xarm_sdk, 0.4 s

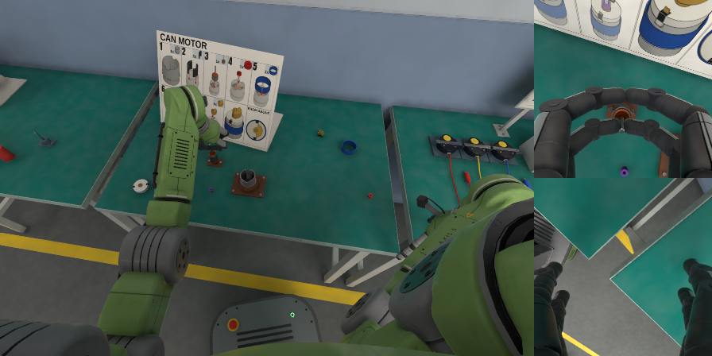R 236 -444 43, 2 0 -100, 54 -84 1, 126, tips 18 -74 147, 18 74 147, -18 74 147, -18 -74 147. L 625 87 76, 35 -7 -93, -20 -98 0, 0, tips 19 8 131, 18 -5 131, -18 -9 131, -18 8 131. Base. Camera 101 -11 683, 52 -8 -85, -15 -99 0
right.set_servo_cartesian([236.3, -444.0, 43.0, 179.6, -0.9, 32.6])
right.set_gripper_position(850)
right.move_thumb(18.4, -73.8, 146.7)
right.move_index(18.4, 73.7, 146.7)
right.move_middle(-18.4, 73.7, 146.7)
right.move_ring(-18.4, -73.7, 146.7)
left.set_servo_cartesian([625.3, 86.8, 76.2, 180.0, -21.1, -11.6])
left.set_gripper_position(0)
left.move_thumb(18.8, 7.8, 130.6)
left.move_index(18.4, -4.6, 130.6)
left.move_middle(-18.4, -9.2, 130.9)
left.move_ring(-18.4, 7.9, 130.9)
base.move(0.0, 0.0, 0.0)

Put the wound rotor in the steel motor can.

right.set_servo_cartesian([236.1, -444.2, 42.9, 179.6, -1.0, 32.6])
left.set_servo_cartesian([622.9, 85.1, 102.4, 180.0, -21.1, -11.7])
left.move_thumb(18.8, 5.6, 129.5)
left.move_index(18.4, -0.7, 128.7)
left.move_middle(-18.4, -4.5, 128.6)
left.move_ring(-18.4, 3.3, 128.6)
base.move(-0.1, 0.1, 0.0)
